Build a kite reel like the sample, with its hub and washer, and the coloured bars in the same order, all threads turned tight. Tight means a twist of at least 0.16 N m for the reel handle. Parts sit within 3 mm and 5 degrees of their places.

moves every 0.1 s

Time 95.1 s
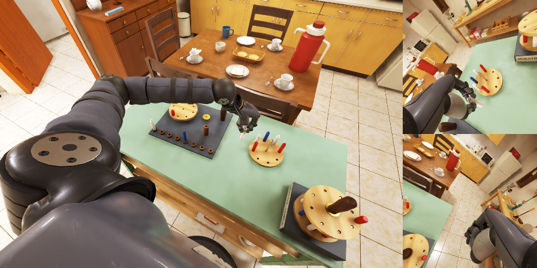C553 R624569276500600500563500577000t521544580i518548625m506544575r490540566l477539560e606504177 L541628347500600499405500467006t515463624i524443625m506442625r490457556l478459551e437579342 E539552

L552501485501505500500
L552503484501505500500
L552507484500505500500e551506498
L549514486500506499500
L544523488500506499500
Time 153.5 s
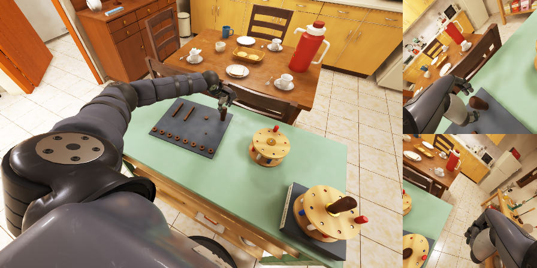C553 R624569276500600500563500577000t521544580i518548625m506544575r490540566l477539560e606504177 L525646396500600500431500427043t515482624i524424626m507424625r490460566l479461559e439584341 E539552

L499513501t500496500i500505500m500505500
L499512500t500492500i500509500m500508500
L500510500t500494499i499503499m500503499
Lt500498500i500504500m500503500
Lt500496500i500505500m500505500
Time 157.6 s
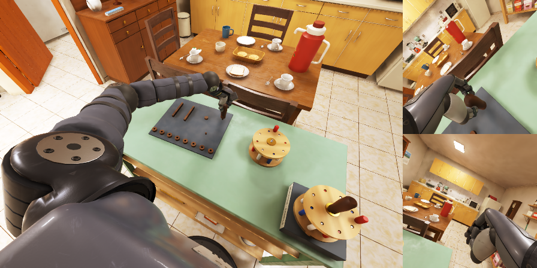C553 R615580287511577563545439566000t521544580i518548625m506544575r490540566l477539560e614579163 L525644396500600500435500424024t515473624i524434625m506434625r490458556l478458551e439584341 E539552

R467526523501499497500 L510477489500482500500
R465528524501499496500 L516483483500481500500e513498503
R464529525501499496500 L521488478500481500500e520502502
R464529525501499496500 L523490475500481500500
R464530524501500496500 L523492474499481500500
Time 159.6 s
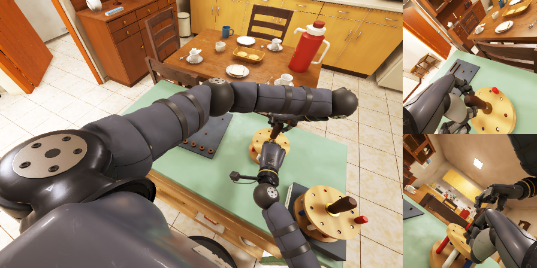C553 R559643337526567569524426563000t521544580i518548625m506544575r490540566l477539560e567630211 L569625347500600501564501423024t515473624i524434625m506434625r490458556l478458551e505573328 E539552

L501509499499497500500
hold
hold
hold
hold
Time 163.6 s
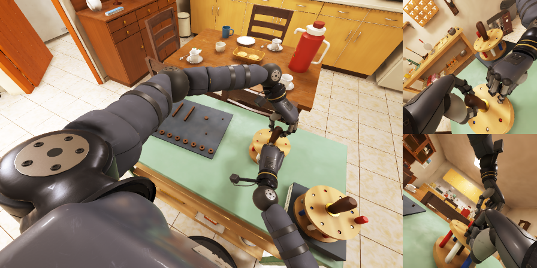C553 R559647336526567569523426563000t521544580i517548625m506544575r490540566l477539560e566630210 L570630347500600500423500563024t516473624i524434625m506435625r490457556l478458550e477574343 E539552

L500500499500530500500t500485496i499509497m500506498
L500500499500519500500t500494499i500503499m500502499
L500500500500509500500t500501500i500499500m500499500
Lt500502500i500498500m500498500
Lt500503500i500497500m500497500
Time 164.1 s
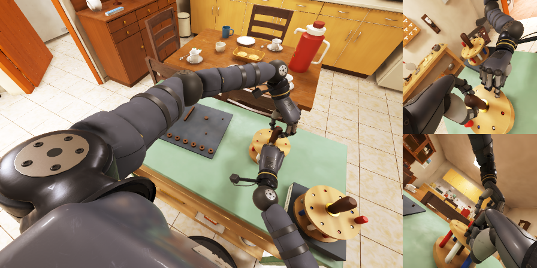C553 R559647336526567569524426563000t521544580i517548625m506544575r490540566l477539560e566630210 L570630347500600500440500580028t516475624i524432625m506433625r490457556l478458550e486574340 E539552

Lt500503500i500496500m500496500
hold
Ri500498499 Lm500497500r500501504l500501503
L500500500500494500500t499501500i500499500
Ri500497499 L499500501500486500500t499501500r500502507l501502506
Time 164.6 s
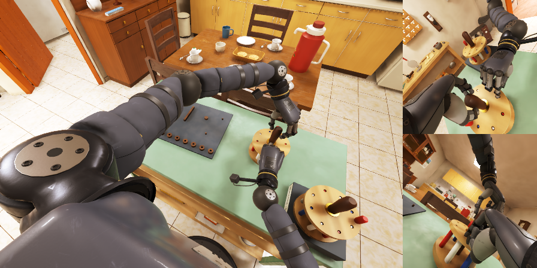C553 R559647336526567569524426563000t521544580i517548624m506544575r490540566l477539560e566630210 L570630347500600500435500576035t516478624i524428625m506428625r490458559l478459553e485575340 E539552

L499500501500473500500r500501504l500501503
L499500500500461500500
Ri500499500 L499500500500458500500r500500502l501501503e465494510
L500499499500461500500r500500502
L501499499500463500500r500500502
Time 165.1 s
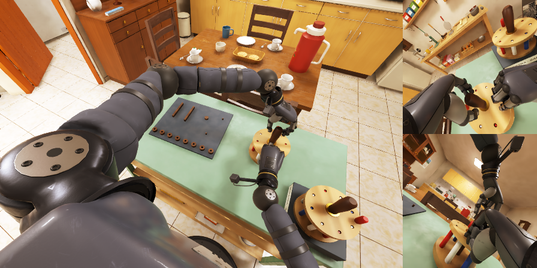C553 R559647336526567569523426563000t521544580i517547624m506544575r490540566l477539560e567630210 L570630347499600500402499517035t515478624i524428625m506428625r490459564l479461558e470573345 E539552

L501500499500463500500r500500502l500500502e489495503
L500500499499463500500
L500500500500463500500
L500500501500460500500
L501500500500455500500
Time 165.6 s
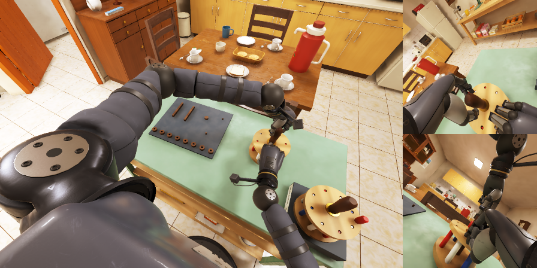C553 R559646336526567569523426563000t521544580i517547624m506544575r490540566l477539560e567630210 L569630347500600499415499448035t515478624i524428625m506428625r490459566l479461560e468573345 E539552

L501500500500450500500
L502500500501447500500
L501500500501445501500e543508484
L501500500500445501500
L500500500500445501500
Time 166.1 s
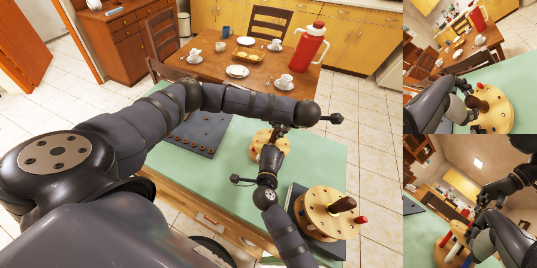C553 R559647336526567569523426563000t521544580i517547624m506544575r490540566l477539560e566630210 L570630347501600500498500400035t515478624i524428625m506428625r490459566l479461560e487579338 E539552

Ri500501500 L499501499500445501500e547504474
L500501499500449501500t500494500i500505500m500506500e544491477
L500500499500459501500t500490500m500509500e535484482
Ri500502501 L500499499500473501500t500496500i500505500m500504500e523487487
Lt500502500i500505500m500501500e511490495
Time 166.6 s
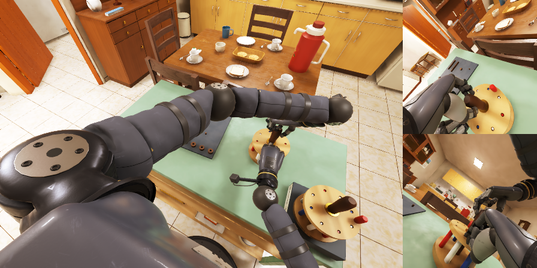C553 R559647336526567570524426563000t521544580i518547624m506544575r490540566l477539560e566630211 L570630347500600500565500424027t514475625i524433625m506433625r490459566l479461560e506575327 E539552

L499500501499503500500t501500500i500503500
L499500501499516500500t501491498i499502499m500504499l500500499
Ri499500500 L500500500500528500500t501483496i499505498m500507498r500500497l501500497e480495517
L500500500500540500500t501483496i499505498
L499500501500549500500t500483495i499507498m500508497r500500497
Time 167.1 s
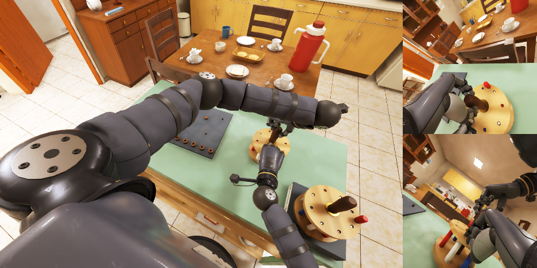C553 R559646336526567570524426563000t521544580i517549625m506544575r490540566l477539560e566630211 L570630347500600500522500402025t516474624i524435625m506434625r490459563l479461557e498572334 E539552

L499500501500552500500t500482495i499507498m500509497r500500497l501500497
L499500501500553500500t500480494i499508498m499510496
L499500501500553500500r500500497
Ri500499500 L499500501499553500500t499480494r500500497l500500498e457490515
L499500501499553499500l500500498
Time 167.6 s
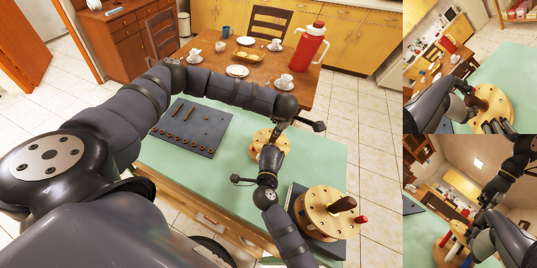C553 R559647336526567570523426563000t521544580i517548625m506544575r490540566l477539560e566630210 L570630347499600500430499429024t516473624i524435625m505434625r490460559l479461554e476569344 E539552

L499500501500550499500
L499500501500543499500r499499498l500499499
L500500501499537500500
Ri500499499 L500500501499535500500
Ri500498499 L500500502500534499500t498481495r500499499l500499499
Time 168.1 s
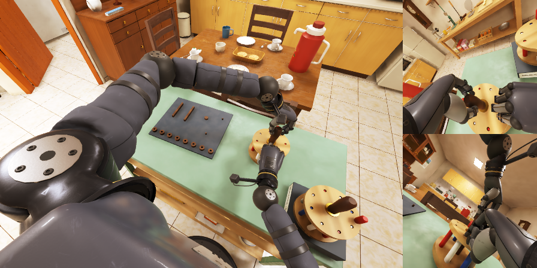C553 R559647336526567569524426563000t521544580i517548624m506544575r490540566l477539560e566630210 L570630347499600500400499496024t516473624i524435625m505434625r490459557l479460552e468566347 E539552

Ri500497499 L500500502500534499500
L500500502500535500500
L501499501500538500500t498481494r500499499l500499499e520523491
L501500501499541500500e529528486
Ri500499500 L501500500499538500500
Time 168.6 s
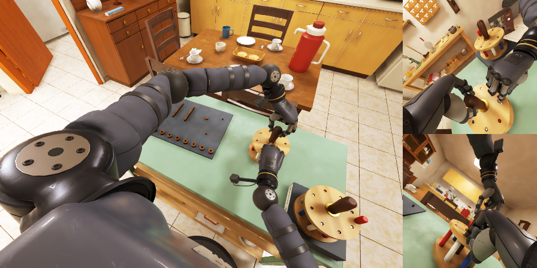C553 R559647336526567569523426563000t521544580i517548624m506544575r490540566l477539560e566630210 L570630347500600500421500562024t515473624i524435625m505434625r490458556l478458551e476575343 E539552

L501500499499531500500t499483495i499507498m500509497
L501500499499521500500t499492498i499503499m500504499
L501500500500510500500t501500500i500499500m500499500
L501500500500504500500t500501500i500498500m500498500
Lt500502500i500497500m500497500
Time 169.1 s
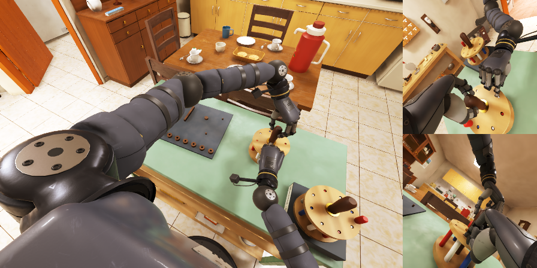C553 R559647336526567569524426563000t521544580i517547624m506544575r490540566l477539560e566630210 L570630347500600500440500580027t515475625i524433625m505432625r490458556l478458551e486575339 E539552

Lt500503500i500496500m500496500
Lt500505500i500495500m500496500r500501502l500501501
Lr500502506l501502505
Lt500502500m501499500r500500505l500501504
L500500500500497500500r500501503l500500505
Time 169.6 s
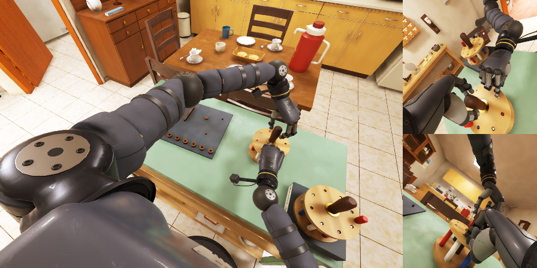C553 R559647336526567570524426563000t521544580i517547624m506544575r490540566l477539560e566630210 L570630347500600500440500580037t515480625i524428625m506428625r490459561l478460555e486575339 E539552

L500499501500490500500t500499500r500500502l500501504
L500499502500480500500r500500502l501501504
L500500502500467500500r500500502
Ri499500500 L500500501500458500500r500500502e463497511
L499500500500458500500r500500502
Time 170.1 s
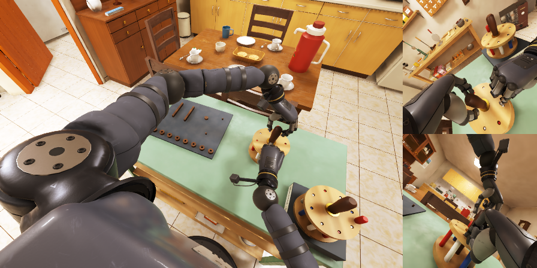C553 R559647336526567569523426563000t521544580i517548624m506544575r490540566l477539560e567630210 L570630348500600500407499537036t515479625i524428625m506428625r490459564l479461559e474576343 E539552

L500500499500461500500r500500502
L501500499500462500500e485497503
Ri500499500 L501500499499462500500m500499500r500501501
L500500499499462500500
L500500500500460500500
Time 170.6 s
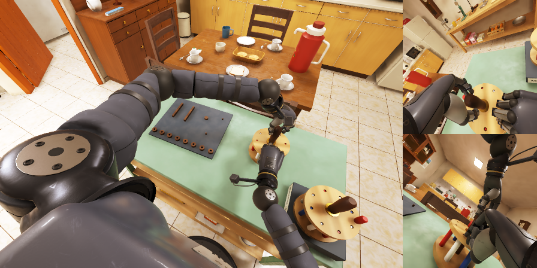C553 R559647336526567569523426563000t521544580i517548625m506544575r490540566l477539560e566630210 L570630347499600499406499467036t515479625i524428625m506427625r490460566l479461559e467574345 E539552

L501500500501456500500
L501499501501451500500
L501500501500448500500e533509490
L501500500500446500500
L501499501500445501500
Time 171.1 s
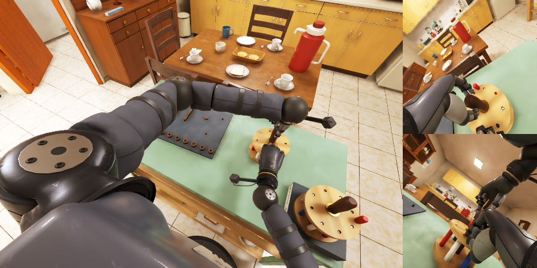C553 R559647336526567569524426563000t521544580i517548625m506544575r490540566l477539560e566630210 L570630348501600499471500404036t515479625i524428625m506427625r490460566l479461559e480579340 E539552

L500500500500444501500e549508476
Ri500498499 L500501499500444501500
L500501499500447502500t500495500i500503500m500504500e547494474
Ri500497499 L499501498500457502500t500494500i500510500m500510500e538484481
Ri499500500 L499499499500469501500m500510500e527483487
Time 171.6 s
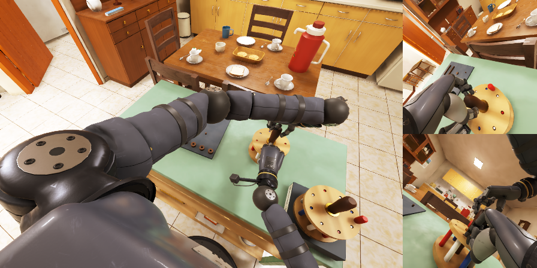C553 R559647336526567570524426563000t521544580i517548625m506544575r490540566l477539560e566630210 L570630347500600500558500419027t515475625i524433625m506433626r490460566l479461559e503579328 E539552

Ri500499500 L499500500500484500500t499500500i500504500m500505500
Ri500498499 L500500500500498500500t500495499i499500500m500502499e502493501
L500500499500512500500t501487497i499502499m500505498r500499498l500500499e492494509
L500500500499524500500t502479494i499507498m499508496r500500497l500500497
Ri500499500 L500500501499537500500t502479494i499509497m499510496l501500497
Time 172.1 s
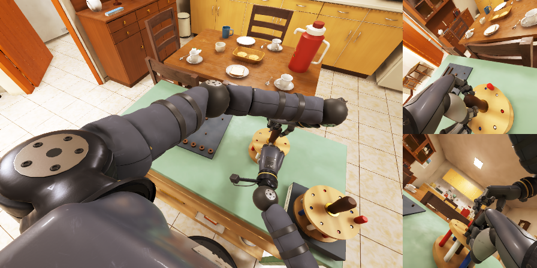C553 R559647336526567570524426563000t521544580i517548624m506544575r490540566l477539560e566630210 L570630347500600500544500410024t516473624i524435625m506434625r490460564l479461557e503575330 E539552

Ri500500501 L499499501500547500500t501479494i499510497m499511496r500500497
L499500501500551500500r500500497l501499498
Ri500498499 L499500501500552500500m500510496l500500498
L499500500500553500500i498508498r500500497l500500498
L499500501500553499500t499479494l500500498e457489517
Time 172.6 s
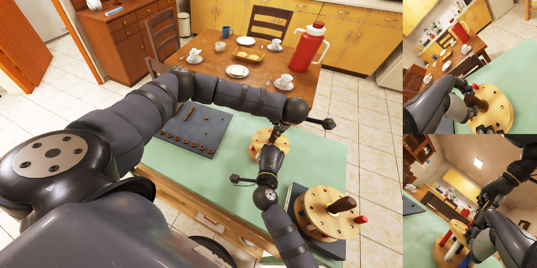C553 R559647336526567570524426563000t521544580i517547624m506544575r490540566l477539560e566630210 L570630347499600500451500413023t517473624i524435625m506434625r491460560l479461554e481573342 E539552

L499500501499553499500
L499500501499552500500r500499498l500499498
Ri500501500 L500500501500545500500
L500500502500539499500
L500500502500536499500t498480494i499509497r499499499l500499499
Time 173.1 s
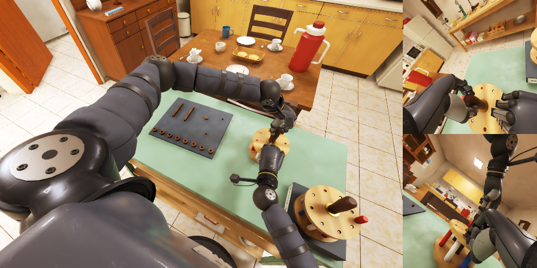C553 R559646336526567570524426563000t521544580i517547624m506544575r490540566l477539560e566630210 L570630347499600500402499480023t516473624i523435625m506434625r491459557l479459552e468568346 E539552

L500500502500534499500
L501500503499534499500
L501500503499534500500r500499499
Ri499502501 L501499502500537500500
L501499502500540499500e527518490
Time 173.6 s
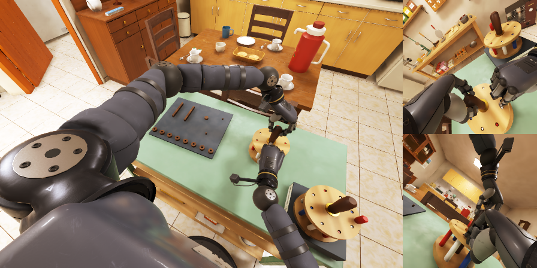C553 R559647336526567569523426563000t521544580i517547624m506544575r490540566l477539560e566630210 L570630347499600501411499545023t516473624i524435625m506434625r490458556l478459551e472571345 E539552

L501500501499539499500
L501500500499533500500
L501499499500524500500t499489497i499505499m500506498
L501499499500514500500t500499500i500501500m500501500
Ri500499500 Lt500501500i500498500m500499500
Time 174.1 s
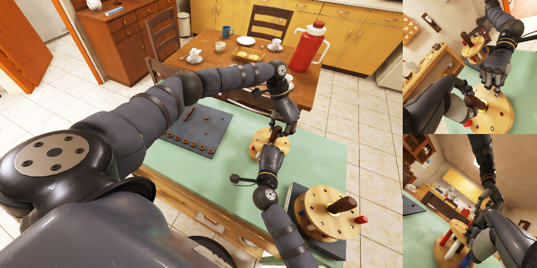C553 R559647336526567569524426563000t521544580i517549625m506544575r490540566l477539560e566630210 L570630347500600500440500580025t516474625i524435625m506433626r490458556l478459551e486574340 E539552

L501500500t500502500i500497500m500497500
L500500500500501500500t500503500i500496500m500496500
Lt500505500i500495500m500495500r500501502l500501502
Lt499504500r500500504
Ri500498499 Lt499502500i500497500r500501503l500502505
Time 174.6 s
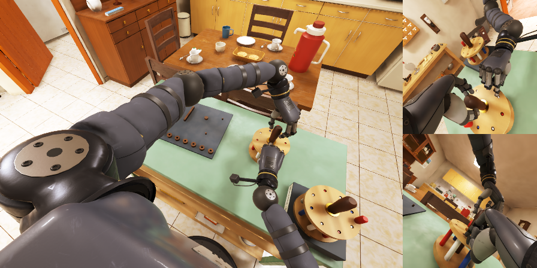C553 R559647336526567569524426563000t521544580i517549625m506544575r490540566l477539560e566630210 L570630347500600500440500580036t516479625i524429625m506428626r490458559l478460553e486574339 E539552

L500500501500498500500m501500500r500501506
Ri500497499 L500500502500492500500
Ri500498499 L500500502500484500500r500501505l501500502
L500500501500471500500r500500502l501500502
Ri500497499 L500500500500460500500r500500502
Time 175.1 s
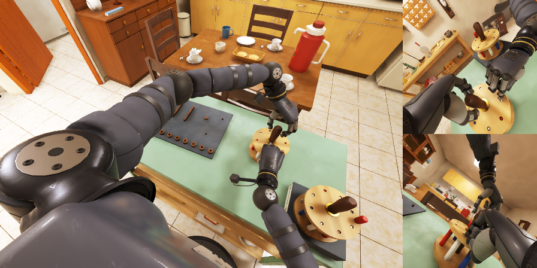C553 R559647336526567569524426563000t521544580i517548624m506544575r490540566l477539560e566630210 L570630348499600501417499556037t515479625i524428625m507428626r490460565l479461558e479575342 E539552

Ri500501501 L499500500500458500500l500500502e466493510
L499499499500461500500
Ri500498499 L501499499499463499500
L501500499499463499500e490499502
L500501500500463500500
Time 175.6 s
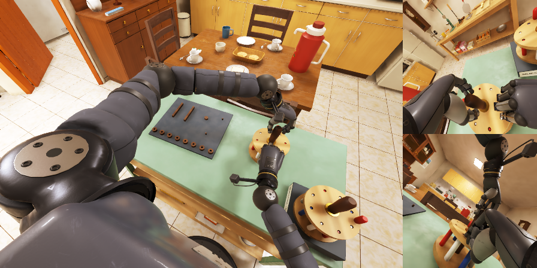C553 R559647336526567570523426563000t521544580i517546624m506544575r490540566l477539560e566630210 L570630348500600500401500487037t515479625i524428625m507428626r490460566l478461559e467572345 E539552

Ri499500500 L500501500500463500500
Ri500499500 L501500500500459500500
Ri500501500 L501499500500454500500
L501499500500449500500e529508492
L501500501500446500500
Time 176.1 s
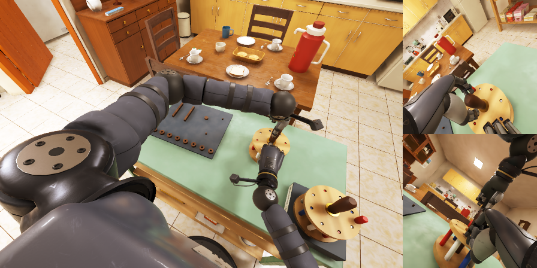C553 R559647336526567569524426563000t521544580i517549625m506544575r490540566l477539560e566630210 L570630348501600499444500417037t515479625i524428625m507428626r490460566l478461559e474576343 E539552

L501500501501445501500
Ri500497499 L500500500500445501500e548508479
L500500500500445501500
L500501500500445501500e548503472
Ri500497499 L499502498499451502500t500493500i500508501m500506500e543494475
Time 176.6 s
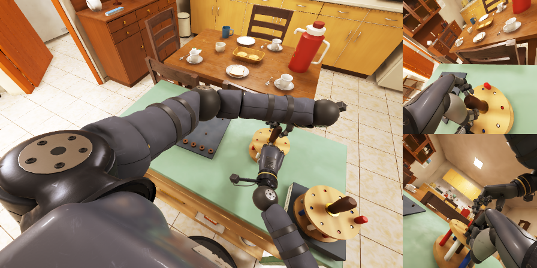C553 R559647336526567569524426563000t521544580i517548624m506544575r490540566l477539560e566630210 L570630348501600500541500409036t515479625i524428625m507428626r490460566l478461559e498580331 E539552

Ri500498500 L499500498500462501500i500510501e533487482
L500499499500477501500i500505500m500506500e521487489
Ri500497499 Lt500498499i500503499
Ri500499500 L499500500500506500500t501491498i499506498m499504498r500500499e497496505
L499500500500518500500t502483495i498510497m499507496r500500497l501500497
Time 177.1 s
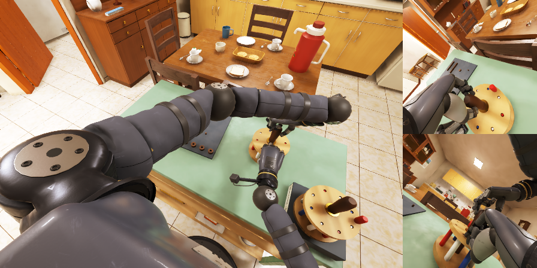C553 R559647336526567569524426563000t521544580i517547624m506544575r490540566l477539560e566630210 L570630348500600500559500419025t515475625i524435626m506434625r490460566l478461559e506575327 E539552

L500499501500530500500t503478494i498512497m499510496
L500499501500542500500m500508497r500500497e467494524
Ri500499500 L499499500500550500500t501479494r500500497l501500498
L499500500499552500500l501500498
L499500500499552500500r500500497l500500498
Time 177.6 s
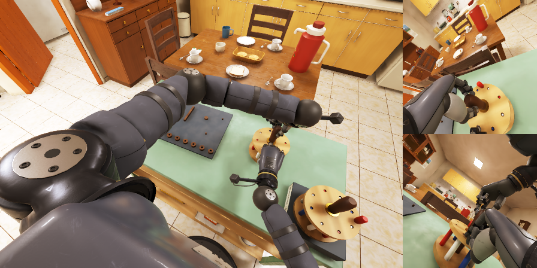C553 R559647336526567569524426563000t521544580i517548624m506544575r490540566l477539560e566630210 L570630348499600500479500402024t516473625i524435626m506435625r490460561l479461555e488573339 E539552

L499500500500553499500r500500497l500500498
L499500500500552499500e460492514
L499500500499551500500r500499497l500499498
L500500501499548500500
L500500501499541499500
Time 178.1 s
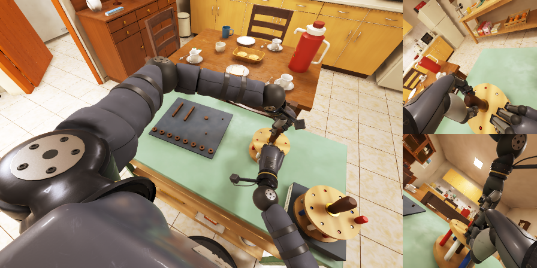C553 R559647336526567570524426563000t521544580i517547624m506544575r490540566l477539560e566630210 L570630348499600500409499459024t516473624i524435626m506434625r491459557l479460552e470569346 E539552

L499500501500536499500
L500500501500535500500t499480494i498512496r499499499l500499499
L500500502500534500500
L500500502499534500500
Ri500501500 L500500502499535500500
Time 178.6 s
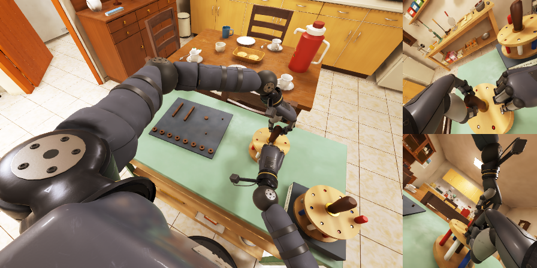C553 R559647336526567570524426563000t521544580i517547624m506544575r490540566l477539560e566630210 L570630348499600500403499523023t516473624i524435626m506434625r490458556l478459551e469569346 E539552

L501499501499538500500r500498499e522518491
L501499501499540500500
Ri499502501 L501500500499537500500
L501499500500530500500t499483495i499510497m500507498
L500499500500520500500t500493498i499504499m500503499
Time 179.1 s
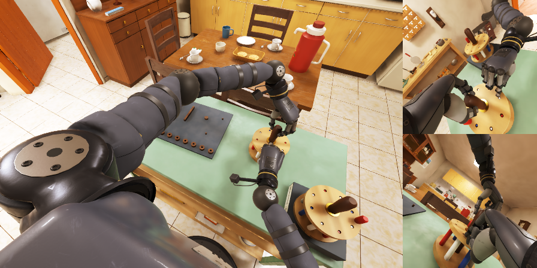C553 R559647336526567569524426563000t521544580i517548625m506544575r490540566l477539560e566630210 L570630348500600501436500577024t515473624i524435626m506434625r490457556l478459551e484574341 E539552

Ri500501500 L501499500499510500500t500501500i500499500m500499500r500501500
Lt500502500i500498500m500498500
Lt500502500i500497500m500497500
Lt500503500i500496500m500496500
Ri499502501 Lt500504500i499494500m500495500r500501504l500500502
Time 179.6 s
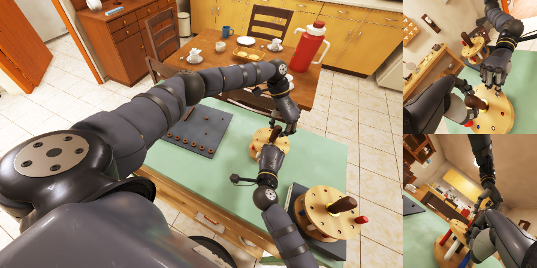C553 R559646336526567569524426563000t521544580i517547624m506544575r490540566l477539560e566630210 L570630348500600500440500580031t516477625i524431626m506430625r490458556l478459551e487574339 E539552

Lm500497500r500501503l500501503
Lt499501500i500498500r500502507l501503504
Ri500501500 L499501500500497500500r500501505l501502505
L500501501500490500500r500500504l500500503
L500501502500479500500r500499503l500500503
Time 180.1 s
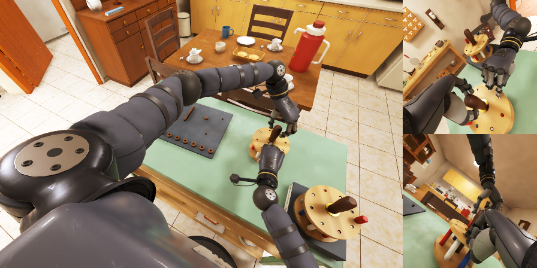C553 R559646336526567570524426563000t521544580i517548624m506544575r490540566l477539560e566630210 L570630348500600500432500573036t515479625i524428626m506428625r490459563l478461557e485574340 E539552

Ri499502501 L500500501500465500500r500500502
Ri499501500 L499500500500458500500r500500502l500500502
Ri499502500 L499500500500459500500
Ri499500500 L500499499500462500500r500500501l501500501e478488507
Ri499503501 L501499499500463500500
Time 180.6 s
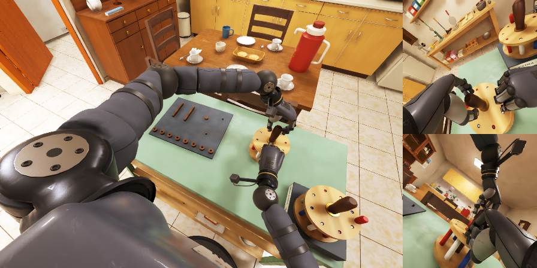C553 R559647336526567569523426563000t521544580i517550625m506544575r490540566l477539560e566630210 L570630349499600500400499509036t515479625i524428626m506428625r490459566l479461559e469573345 E539552

Ri500499500 L500500499500463500500e492497502
L500501499500463500500
Ri500497499 L500500500500462500500
L501500501500457500500
Ri500497499 L501499501500452500500
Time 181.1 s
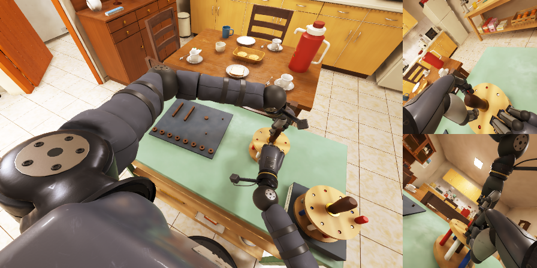C553 R559647336526567569523426563000t521544580i517549625m506544575r490540566l477539560e567630210 L570631348499600500421499439036t515479625i524428626m506428625r490459566l479461560e470574345 E539552

L501499500500448500500e532509490
L501500500501446500500
Ri500498499 L501500500501445500500e545508482
L500500500500445501500
L500500500500445501500
